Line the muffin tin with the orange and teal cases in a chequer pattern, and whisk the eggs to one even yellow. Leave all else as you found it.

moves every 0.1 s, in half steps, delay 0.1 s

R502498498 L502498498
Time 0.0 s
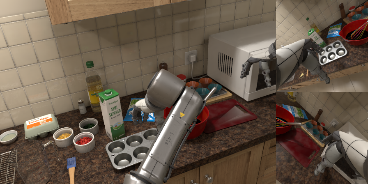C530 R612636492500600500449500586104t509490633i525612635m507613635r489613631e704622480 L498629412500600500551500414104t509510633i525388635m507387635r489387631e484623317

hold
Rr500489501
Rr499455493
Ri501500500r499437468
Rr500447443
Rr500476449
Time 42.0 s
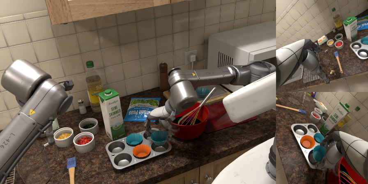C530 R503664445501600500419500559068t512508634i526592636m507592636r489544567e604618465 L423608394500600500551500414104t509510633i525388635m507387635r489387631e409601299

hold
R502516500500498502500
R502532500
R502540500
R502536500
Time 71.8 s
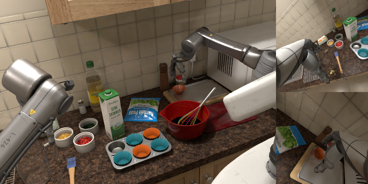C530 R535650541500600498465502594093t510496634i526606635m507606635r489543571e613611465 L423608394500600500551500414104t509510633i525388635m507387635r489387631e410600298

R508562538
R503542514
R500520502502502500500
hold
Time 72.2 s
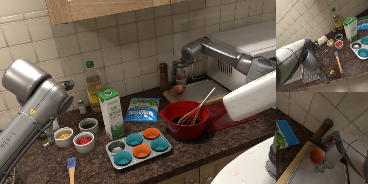C530 R537663551500600499468501595093t510496634i526606635m507606635r489543571e608616465 L423608394500600500551500414104t509510633i525388635m507387635r489387631e410600298

hold
hold
hold
hold
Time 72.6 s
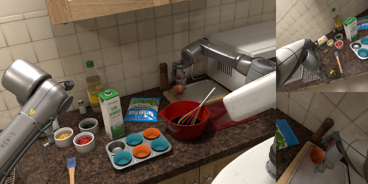C530 R537663551500600500469500595093t510496634i526606635m507606635r489543571e607617465 L423608394500600500551500414104t509510633i525388635m507387635r489387631e410600298

R500498496
hold
R500498496
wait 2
R500510498t500502500i500497500m500498500
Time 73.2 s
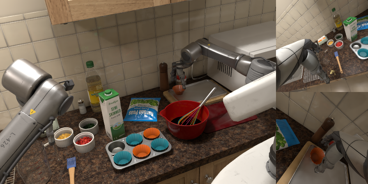C530 R537663551500600500469500595093t510496634i526606635m507606635r489543571e607617465 L423608394500600500551500414104t509510633i525388635m507387635r489387631e410600298

R500522498t501506500i500494500m500495500
R502530498t501509500i500491500m500492500
R502526498502498502500t502510500i500490500m500490500
R502520496t501505500i500494500m500490500
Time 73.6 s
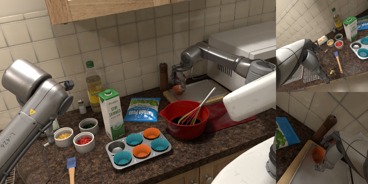C530 R537668551500600500468500595079t511504634i526598635m507599635r489543571e607619465 L423608394500600500551500414104t509510633i525388635m507387635r489387631e410600298

R502512496t501505500i500494500m500495500
R502504498500500500500t500502500i500498500m500499500
R502502498t500504500r500500498
Rt500504500i500499500m500498499r500500497
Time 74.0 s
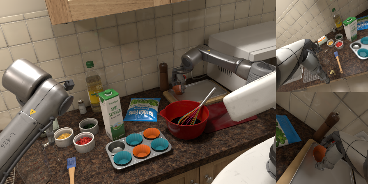C530 R537671551499600500468500595069t512508634i526592635m507594635r489543571e608621465 L423608394500600500551500414104t509510633i525388635m507387635r489387631e410600298

Rt500504500i500498500
Rm500498500r500501498
hold
Rt500504500
hold
R500494498
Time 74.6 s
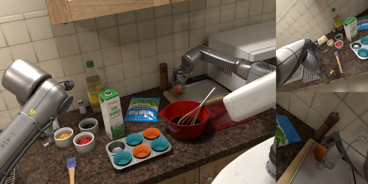C530 R537671551500600500468500595068t512508634i526592635m507594635r489544567e608621465 L423608394500600500551500414104t509510633i525388635m507387635r489387631e410600298

R500478498
R500456494500498500500e492486502
R497428478500492500500e506480500
R492412456500486500500
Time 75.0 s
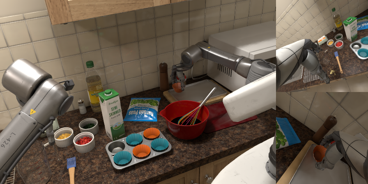C530 R537665550500600500467500594068t512508634i526592635m507594635r489544567e608619465 L423608394500600500551500414104t509510633i525388635m507387635r489387631e410600298

R486414431500484500500
R481430413500484500500
R475446403500482500500
R469456398498482500500
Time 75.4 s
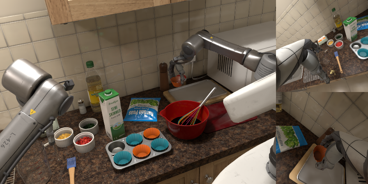C530 R532648533500600501455499589068t512508634i526592635m507594635r489544567e617612465 L423608394500600500551500414104t509510633i525388635m507387635r489387631e410601298

R466464394498482500500
R464470394498482500500
R460474394498482500500
R458478394496484500500
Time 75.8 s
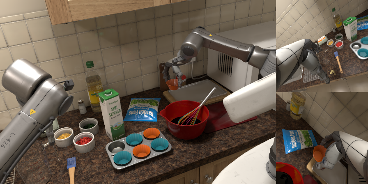C530 R526643515500600501445499584068t512508634i526592635m507594635r489544567e621609464 L423608394500600500551500414104t509510633i525388635m507387635r489387631e410601299

R453484395496484500500
R449488397498482500500
R443492399498482500500
R439494401498482500500
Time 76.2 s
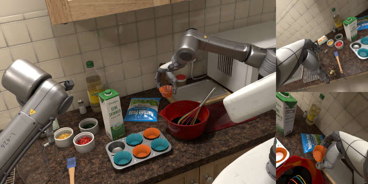C530 R515640494500600501436499576068t512508634i526592635m507594635r489544567e618607464 L423608394500600500551500414104t509510633i525388635m507387635r489387631e410601299

R437498405498482500500
R433500408500482500500
R429504412500482500500
R426508416498482500500
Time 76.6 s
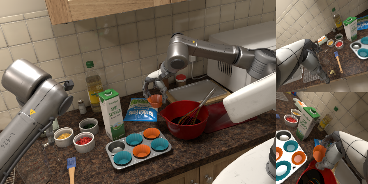C530 R502640474500600501426500568068t512508634i526592635m507594635r489544567e608606465 L423608394500600500551500414104t509510633i525388635m507387635r489387631e410601299

R422512420498482500500e416514496
R420516424500484502500e412518491
R418522430500484502500
R417526434500482502500
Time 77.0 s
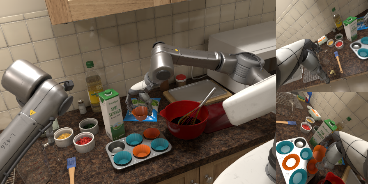C530 R484643458500600500419500558068t512508634i526592635m507594635r489544567e591608464 L423608394500600500551500414104t509510633i525388635m507387635r489387631e410601299

R415534439500482500500
R415542447500482502500
R422558462500484502500
R433570476500484502500
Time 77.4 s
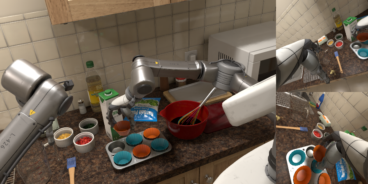C530 R464653445501600500411501546068t512508634i526592635m507594635r489544567e570613459 L423608394500600500551500414104t509510633i525388635m507387635r489387631e410602299

R458566494500488502500
R482552505500490502500
R500528508
R504510504
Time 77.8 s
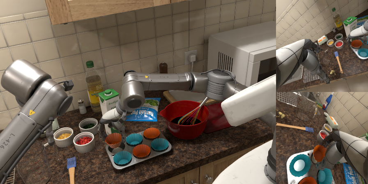C530 R458664445501600500408501539068t512508634i526592635m507594635r489544567e565619457 L423608394500600500551500414104t509510633i525388635m507387635r489387631e409602299

hold
hold
hold
hold
